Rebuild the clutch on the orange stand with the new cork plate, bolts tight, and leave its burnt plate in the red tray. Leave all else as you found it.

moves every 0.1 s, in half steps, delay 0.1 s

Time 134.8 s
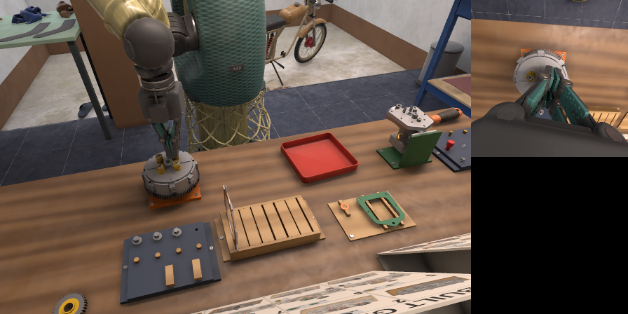C541 R461605384500600500599500511000e389498468

R500500500500386500500
R500500500501386499500
R501500501499388499500e455552477
R501500501499390499500
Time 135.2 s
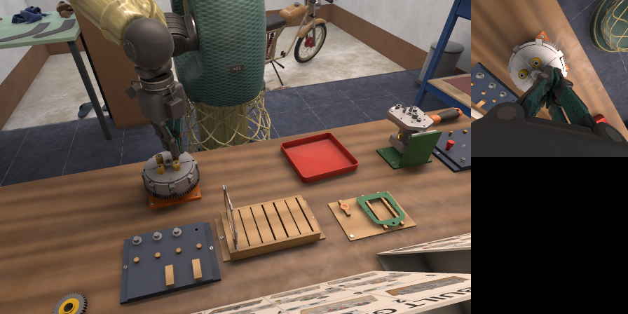C541 R461605384500600500557500582000e377510462

R501500501500390500500e465548479
R501500501500390500500
R500500500501390499500
R500500500500392497500e475544483
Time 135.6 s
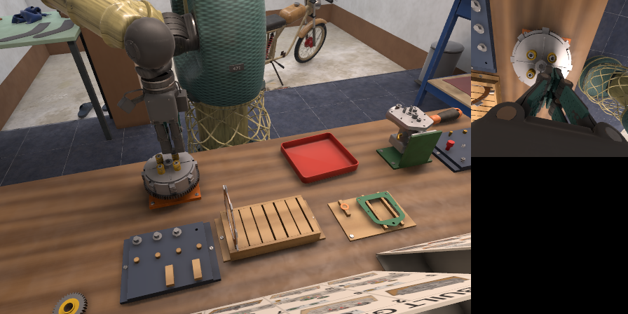C541 R461605384499600500478500598000e370520458

R501500501499394499500
R501500501499396499500e480538486
R501500501500396500500
R500500500501400499500
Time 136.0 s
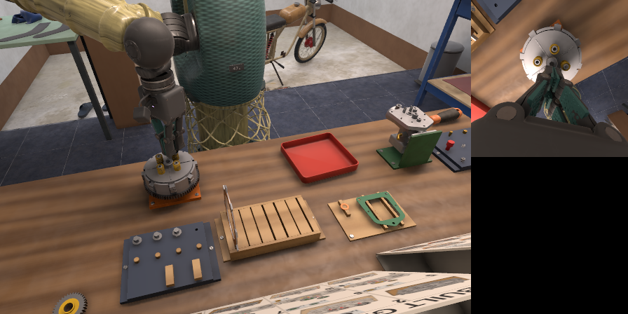C541 R461605384500600499415500552000e365528455

R500500500501410499500e489530489
R501500501500424500500
R501500501500444500500
R501500501500462500500
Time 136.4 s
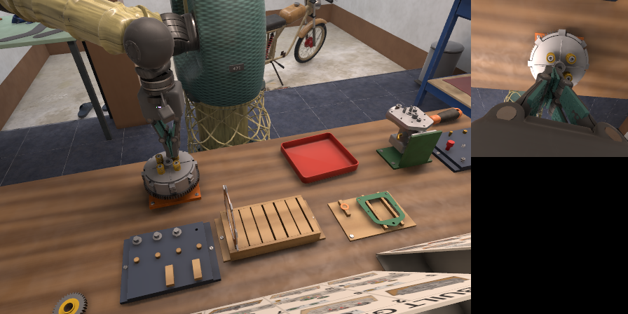C541 R461605384500600500400500492000e363534452

R500500500500482500500
R500500500500496500510
R500500500500500500509
hold
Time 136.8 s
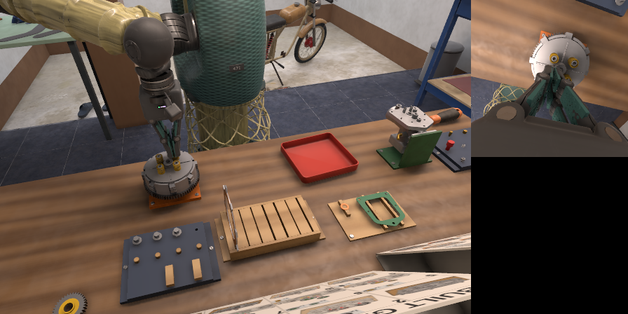C541 R461605384500600500402500480011e362535452

hold
R501496501500512500500
R501488501500544500500e504490504
R501484501500574500500e507482507
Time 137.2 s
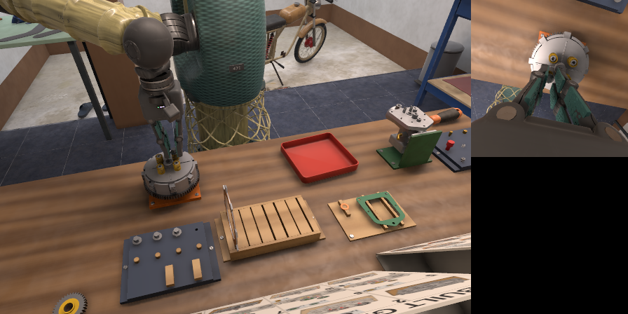C541 R461604384500600500401500487015e362535452

R501488501500592500500e510474510
R503496500500602500500e514468511
R503498500500606500500
R500500500501606501500e518466513
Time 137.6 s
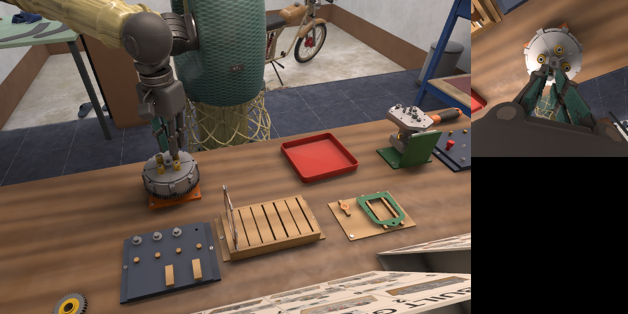C541 R461603384500600500416500555015e364530454

R500498500501608501500
R500498500500608500500e521462516
R501498501500610500500
R500498503501610501500e525458517
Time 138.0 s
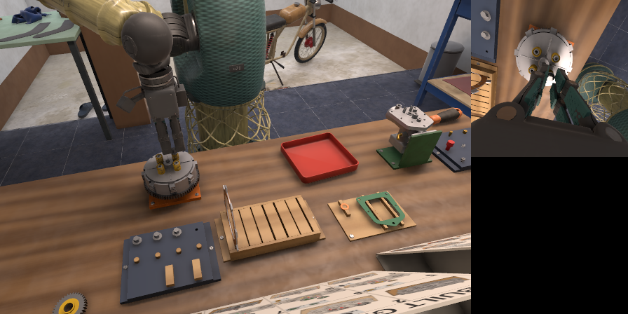C541 R461602384500600500482500598015e368522458

R501498501501610501500
R501500499500612500500e534454520
R500498500499612501500
R500498503501610501500e542452523
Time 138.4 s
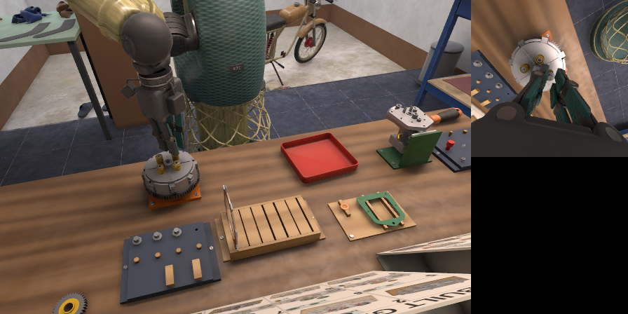C541 R461603384500600500561500579015e375512462

R501498501501612501500
R500500500500612500500e554450526
R501498501500612500500e557450526
R501498501501612501500
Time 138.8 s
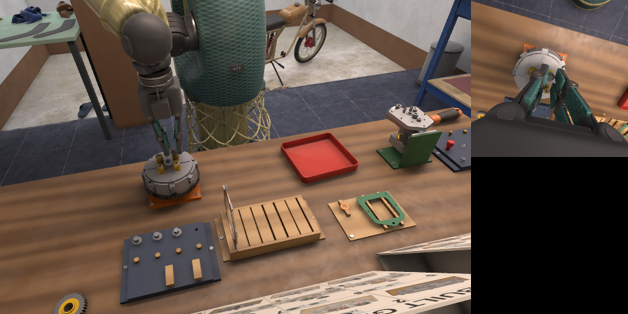C541 R461603384501600500600499507015e386501467

R500498500501612501500e575450527
R503498500499610501500e573456528
R500498500499612501500
R500498500501612501500
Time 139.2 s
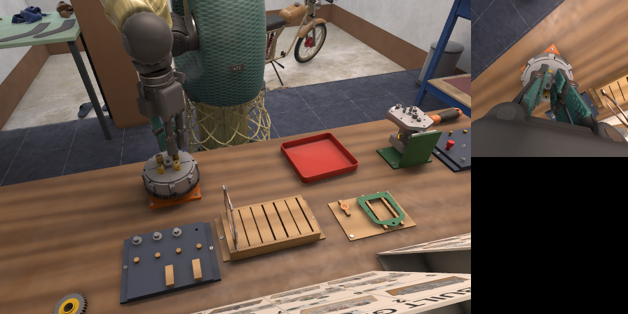C541 R461603384500600500572500430015e401490473

R501498501501612501500e590466526
R501500501500608500500
R497508500500596500500
R500516500500580500500e574488509
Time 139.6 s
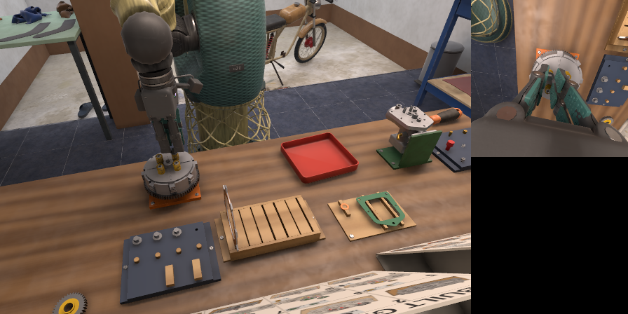C541 R461603384500600500497500400015e421482479

R503512500500546500500e541496502
R500504500500516500485e514498500
hold
hold
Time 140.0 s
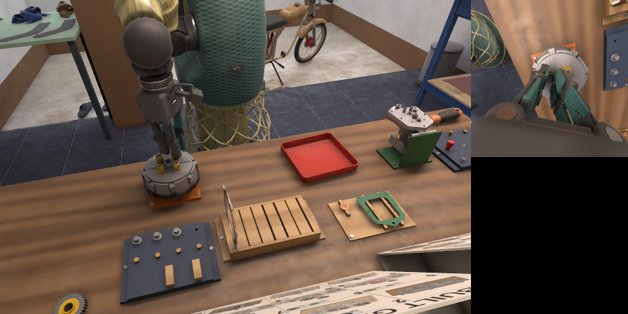C541 R461605384501600500468500405010e431481480

R500500500
hold
hold
R500500500499484501500
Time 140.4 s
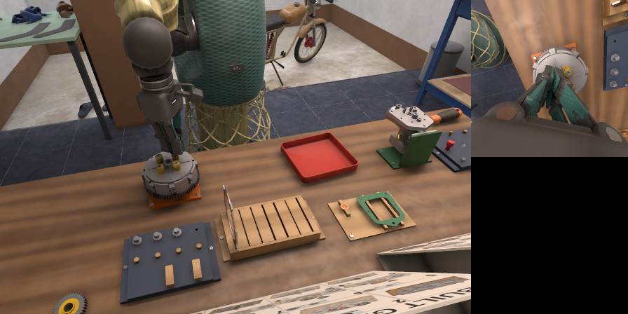C541 R461605384501600500468500405001e431481480

R500500500499464501500
R500500500500444500500e446512489
R500500500501428499500
R500500500501408499500e414524479
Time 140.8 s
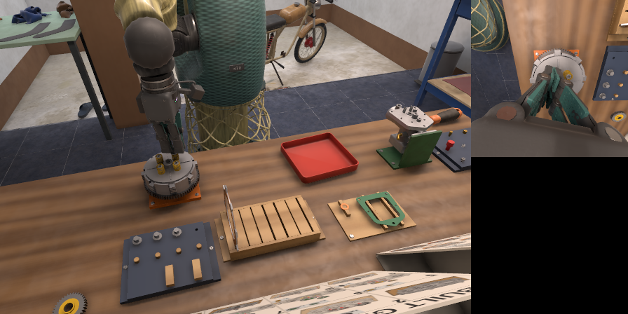C541 R461605384500600500500500400001e425482479

R500500500499394499500
R500500500499386499500e400538473
R500500500501384499500
R500500500501384499500e407550469
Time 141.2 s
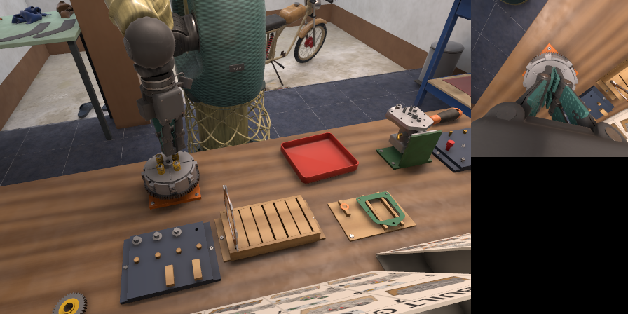C541 R461605384499600500572500430000e406488474

R501500501500384497500
R501500501500386497500e422556470
R501500501500384500500
R501500501500386500500e438558472
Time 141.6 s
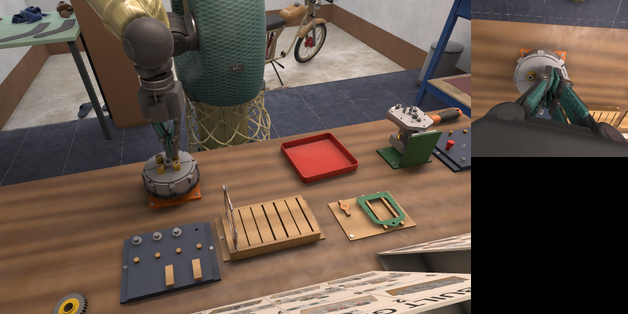C541 R461605384500600500600500510000e388499467

R501500501501384499500
R500500500501386499500
R501500501499390499500e458552477
R501500501499390499500
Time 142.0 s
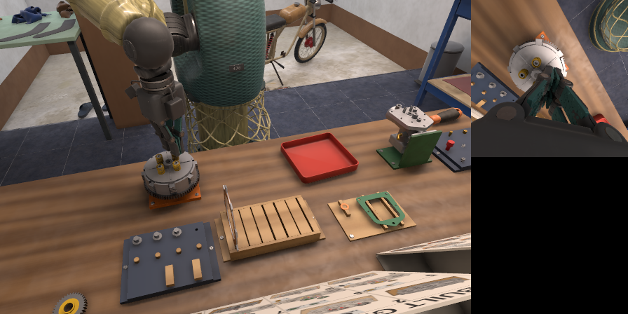C541 R461604384500600500557500582000e377510462

R500500500500390500500e465550479
R501500501500390500500
R501500501500390500500
R501500501500392497500e476542484
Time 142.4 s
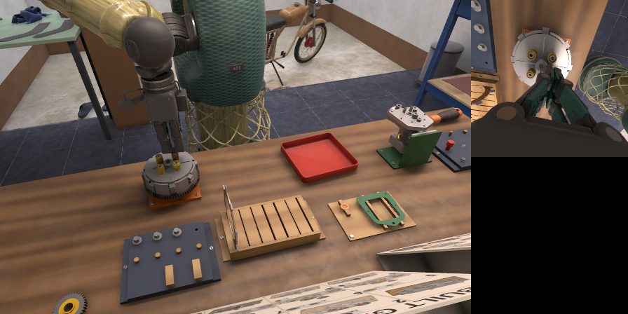C541 R461604384499600500478500598000e369521457

R501500501501392499500
R500500500501394499500e480538486
R501500501500396500500
R501500501499400499500e484534487
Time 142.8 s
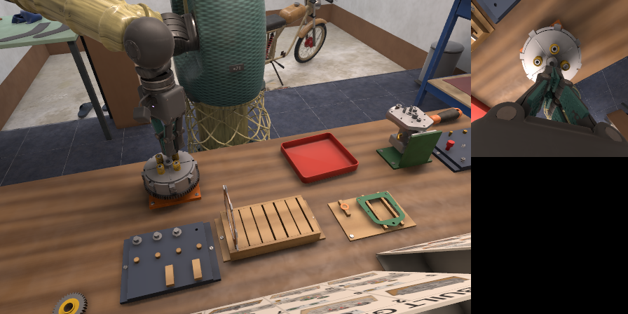C541 R461604384500600500414500552000e365529454

R501500501500410497500
R500500500501424499500
R501500501500444500500
R501500501500464500500
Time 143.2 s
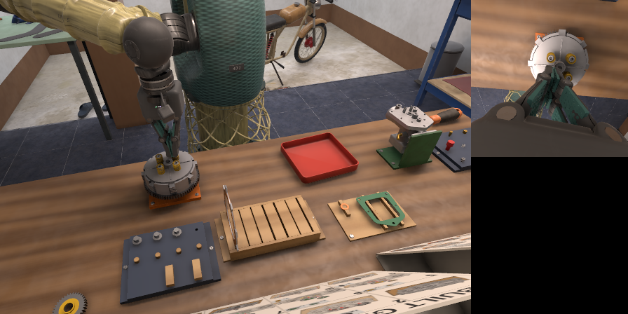C541 R461604384500600500400500491000e362534452

R501500501500482500500
R500500500500494500510
R500500500500500500509
hold
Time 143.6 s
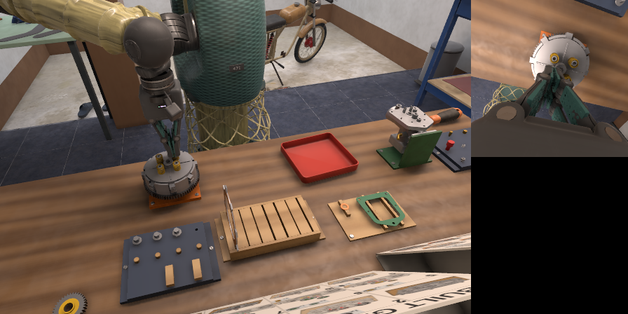C541 R461604384500600500402500479009e362535452

hold
R501496501500512500500e501502499
R501488501500542500500
R501484501500574500500
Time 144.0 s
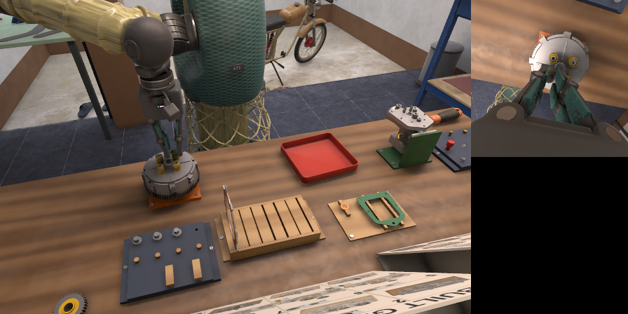C541 R461604384500600500401500487015e362535452

R501488501501594501500e513472510
R503496500501602501500e511474509
R501500499500604500500
R500500500500606500500
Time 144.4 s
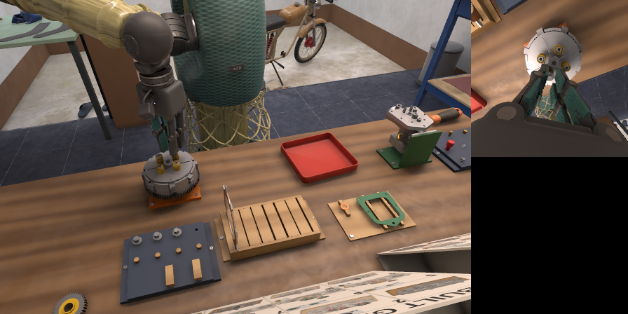C541 R461602384500600500416500555015e364530454

R501498501500606500500e517466514
R501498501501606501500
R500500500501610501500e524462516
R500498500499610501500
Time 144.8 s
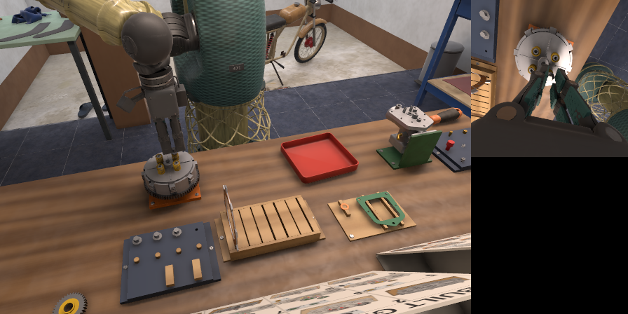C541 R461603384500600500482500598015e368522457

R501498501499610501500e528456520
R501498501500610500500
R500500500501612501500e537452520
R501498501501612501500
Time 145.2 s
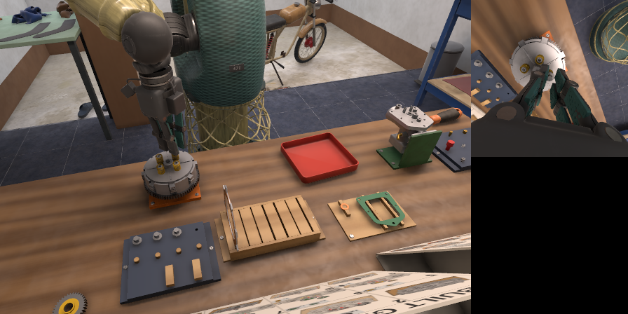C541 R461603384500600500561500579015e374512462

R501498501500612500500e548448526
R501498501500612500500
R500498500500612500500e558450527
R500498500501612501500
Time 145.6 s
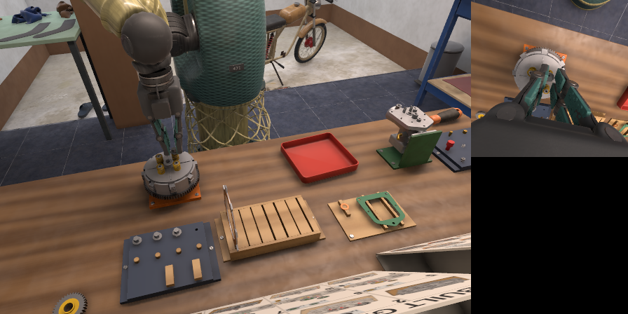C541 R461602384500600500600500507015e385501467

R501498501501612501500e571452526
R501498501500610500500
R500500500500610500500e581456527
R500498500501610501500e586460527
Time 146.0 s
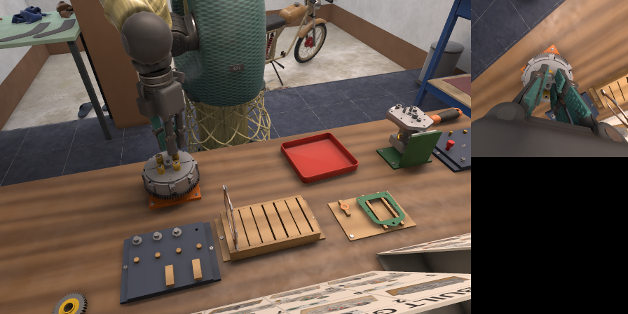C541 R461603384501600500572500430015e400490473

R500498500501612501500
R501500501499610501500e593468526
R501508501499598501500
R500516500500580500500
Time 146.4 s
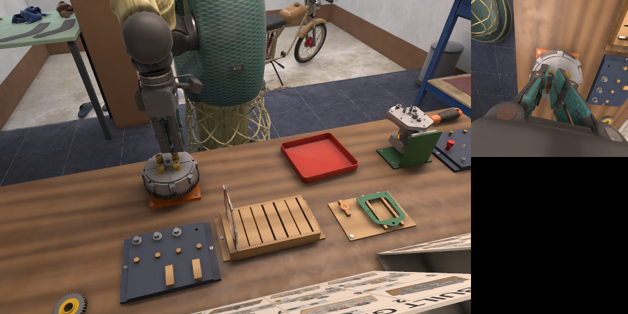C541 R461603384500600500497500400015e420482478

R500512500500546500500
R500504500500516500485
hold
hold
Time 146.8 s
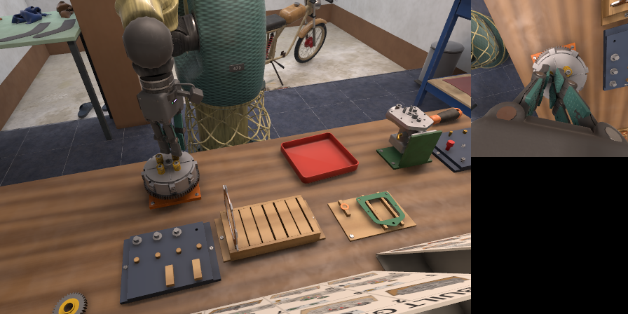C541 R461605384500600500468500405004e430481480

hold
hold
hold
R500500500500484500500
R500500500500464500500e463508491
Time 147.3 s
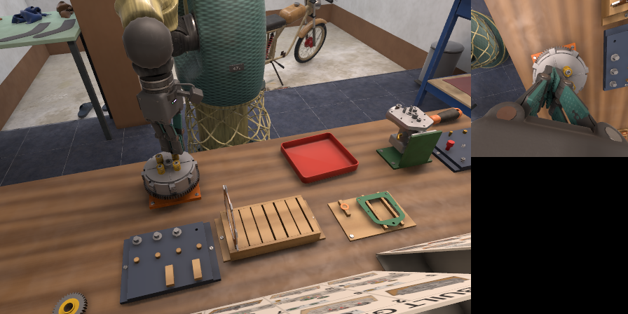C541 R461605384500600500468500405001e430481480

R500500500500446500500
R500500500500428500500e432516483
R500500500500408500500
R500500500501392499500e404534474
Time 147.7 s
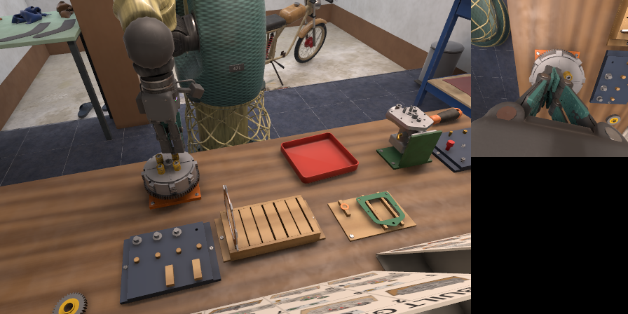C541 R461605384499600500507500400001e420483477

R500500500500386497500
R500500500500384497500e401546471
R501500501499384499500
R501500501501386499500e417554470
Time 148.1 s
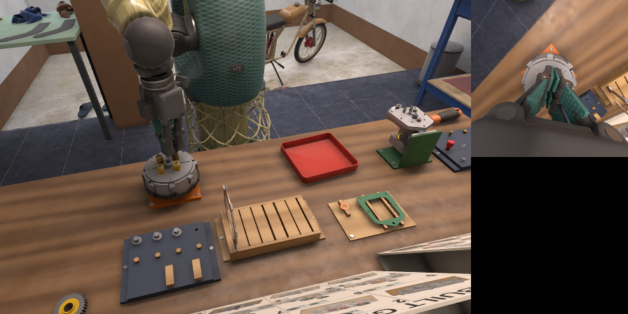C541 R461605384500600500579500439000e401491472

R501500501501384499500
R500500500501386499500e431558470
R501500501500386500500
R501500501499384499500e443556474
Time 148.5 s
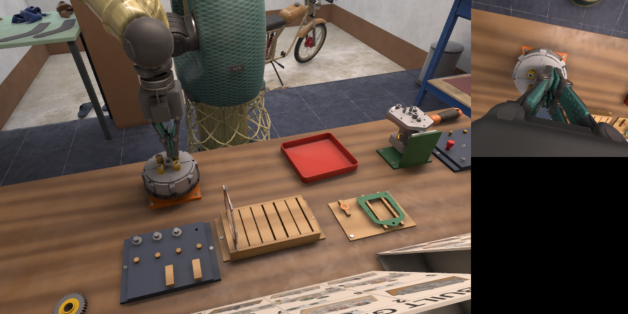C541 R461604384500600500598500521000e384502466

R501500501500386497500
R500500500501390499500e456554476
R501500501500390500500
R501500501499390499500e466548480
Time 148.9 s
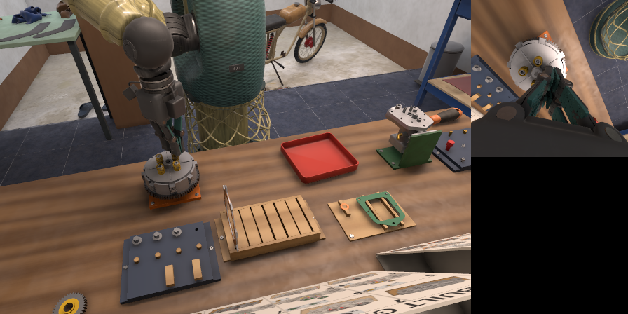C541 R461604384500600500548500588000e374514460

R501500501499390499500
R501500501501390499500e475544483
R501500501500392500500
R501500501499394499500
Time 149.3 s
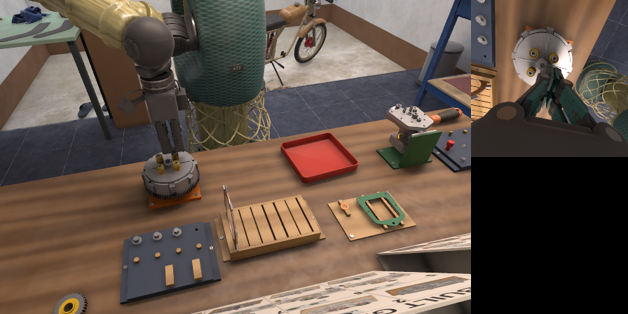C541 R461604384500600500468500595000e368523457

R501500501500396497500e479538484
R501500501501396499500
R500500500501398499500
R501500501500410500500e489530489
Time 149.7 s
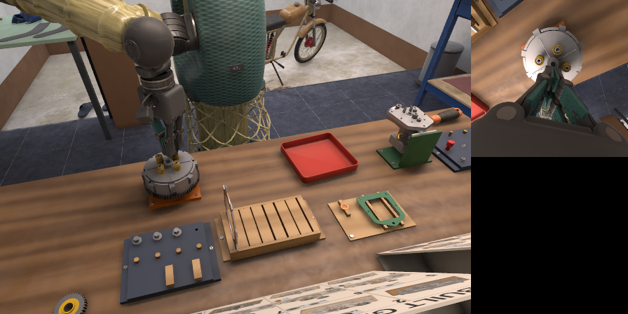C541 R461604384500600500410500543000e364531454

R501500501500426500500
R500500500501444499500
R501500501501462499500
R501500501500482500500
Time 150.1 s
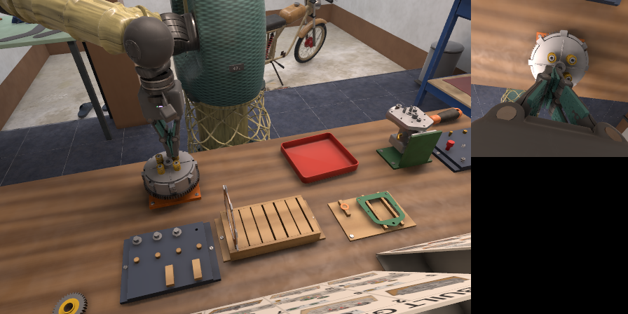C541 R461604384500600500401500488000e362535452

R501500501500494500510
R500500500500500500509
hold
hold
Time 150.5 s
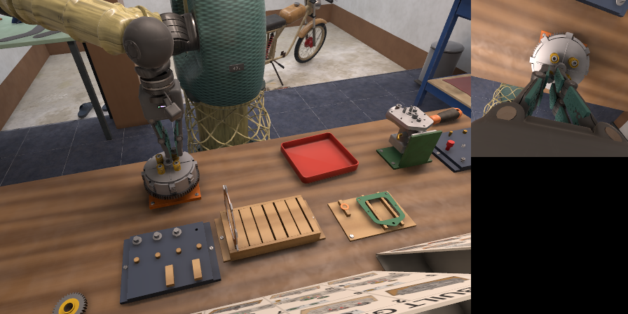C541 R461604384500600500402500480015e362536452

R501496501500512500500
R501488501500544500500
R501484501500574500500e508478509
R501488501501592501500e510476510
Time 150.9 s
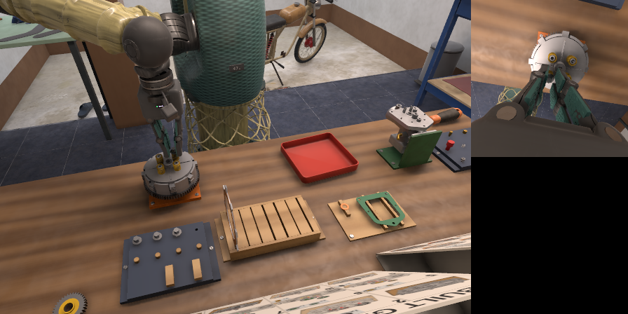C541 R461604384500600500400500494015e362534452

R500496500501602501500e513472510
R500498500500606500500
R501498501500606500500e517466514
R501498501501606501500
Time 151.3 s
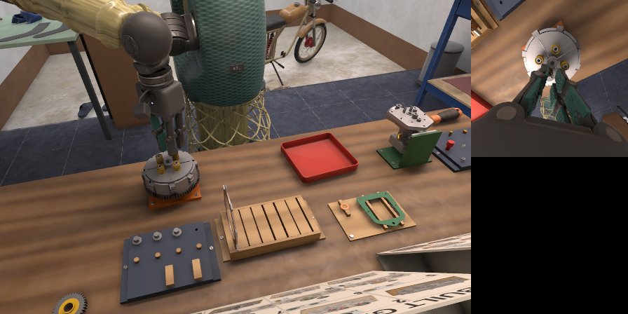C541 R461602384500600500422500563015e365528455

R501500499501606501500e520464514
R503498500499606501500
R501498501499606501500e523460517
R501498501500608500500
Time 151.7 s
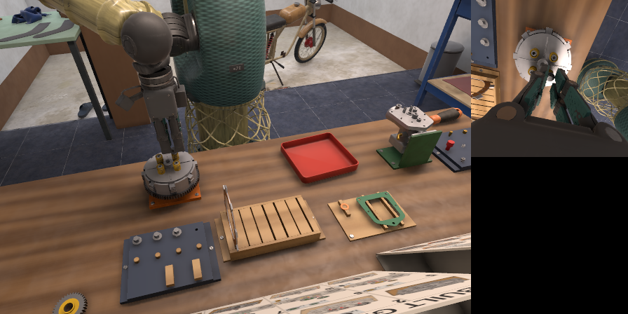C541 R461602384500600500491500600015e369520458

R500500500501610501500e531456520
R500498500501612501500
R501498501500612500500e540450523
R501498501500612500500
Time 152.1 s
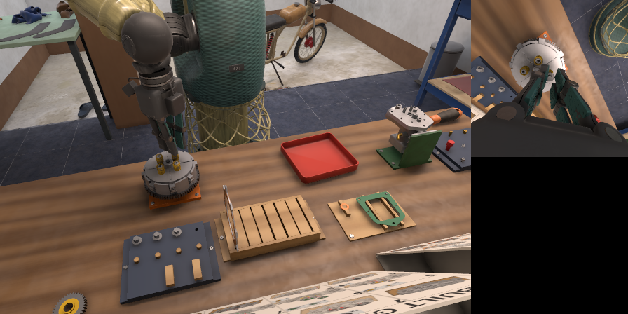C541 R461602384500600500567500574015e376510462

R500500503501612501500e552450524
R500498500501610501500
R500498500500612500500e562448528
R501496501500612500500e568450528
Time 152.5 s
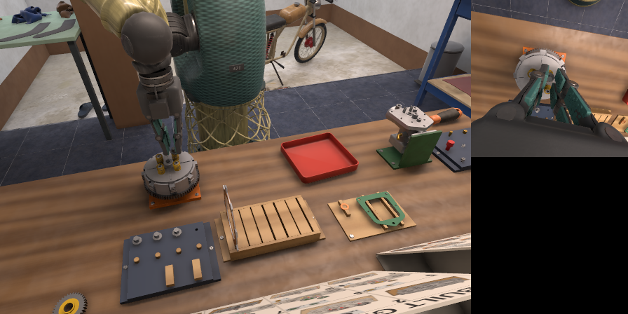C541 R461602384500600500600500499015e387499468

R501498501501610501500
R501500499501610501500e581456527
R501498499499610501500
R499498501499610501500e588462528
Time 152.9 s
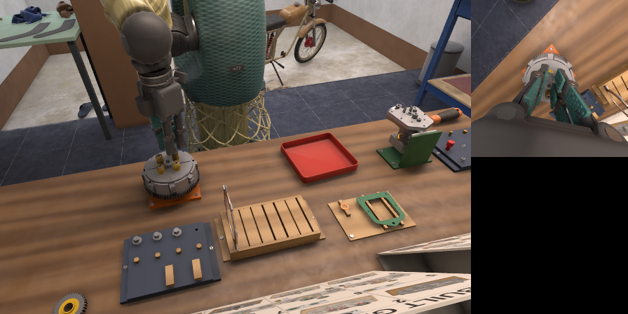C541 R461602384500600501565500424015e404489474

R500500503501612501500
R501508501501598501500e585478517
R501514499500582500500
R500512500500550500500
